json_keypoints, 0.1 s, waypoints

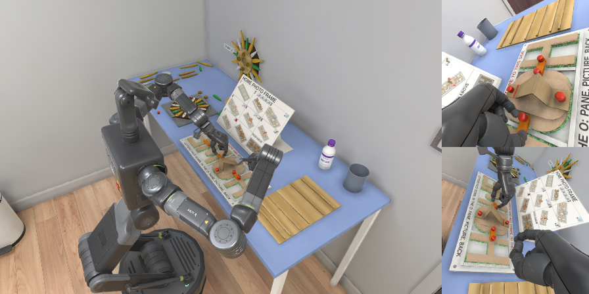R 403 -292 204, 0 0 -100, 42 91 0, 0, tips 33 78 94, 29 109 121, 5 40 64, -10 38 59, -22 38 55. L 416 15 67, 0 0 -100, -71 70 0, 12, tips 15 -28 124, 15 -66 125, 6 -43 74, -10 -40 66, -22 -39 59. Base. Camera -135 -930 1068, 38 65 -66, 86 -51 0
{"right": {"points": [403.0, -292.8, 323.7, 398.7, -301.4, 203.6, 407.1, -283.3, 203.7], "thumb": [32.5, 78.3, 94.1], "index": [29.3, 109.3, 121.2], "middle": [5.1, 40.2, 64.3], "ring": [-9.9, 37.6, 58.9], "little": [-22.0, 37.6, 54.6]}, "left": {"points": [415.9, 14.0, 186.9, 404.9, 25.8, 66.9, 427.9, 3.3, 66.9], "thumb": [14.7, -27.7, 123.8], "index": [15.1, -66.3, 125.2], "middle": [6.4, -43.4, 73.7], "ring": [-9.9, -40.2, 65.8], "little": [-21.6, -38.6, 59.0]}, "base": [0.0, 0.0, 0.000]}

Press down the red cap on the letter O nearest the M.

{"right": {"points": [402.8, -292.8, 323.6, 398.7, -301.6, 203.6, 407.2, -283.5, 203.6], "thumb": [33.2, 77.7, 93.9], "index": [29.5, 108.8, 121.5], "middle": [5.1, 40.3, 64.2], "ring": [-9.9, 37.4, 59.1], "little": [-21.8, 37.6, 54.6]}, "left": {"points": [414.8, 17.7, 179.0, 403.4, 28.6, 59.0, 425.8, 6.6, 59.0], "thumb": [14.8, -27.7, 123.8], "index": [14.5, -65.2, 125.1], "middle": [6.3, -43.6, 74.5], "ring": [-9.9, -39.9, 65.7], "little": [-21.4, -38.6, 59.1]}, "base": [0.0, -0.2, 0.000]}
